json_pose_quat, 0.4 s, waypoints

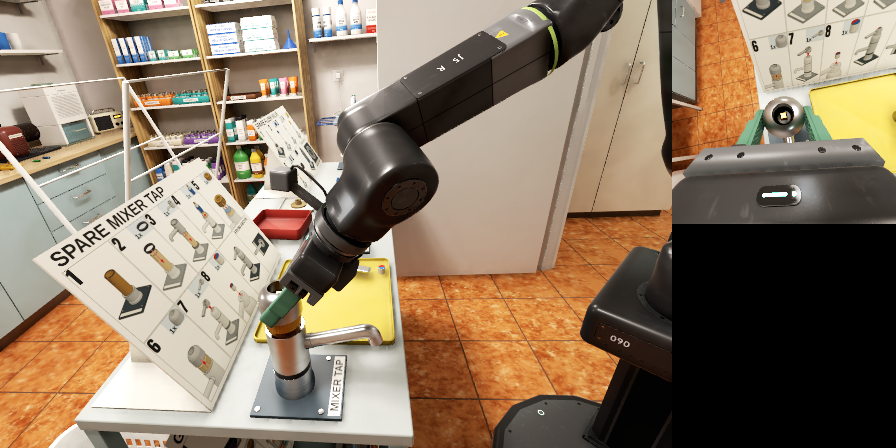R 638 -364 1025, 40 -51 -76, -79 -62 0, 54. Camera 793 -28 1308, -55 -71 -45, -77 64 -8
{"arm": {"position": [0.638, -0.364, 1.025], "rotation": [0.150, 0.844, -0.412, 0.309], "gripper": 0.054}}

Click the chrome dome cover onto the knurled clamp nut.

{"arm": {"position": [0.638, -0.364, 1.015], "gripper": 0.045}}
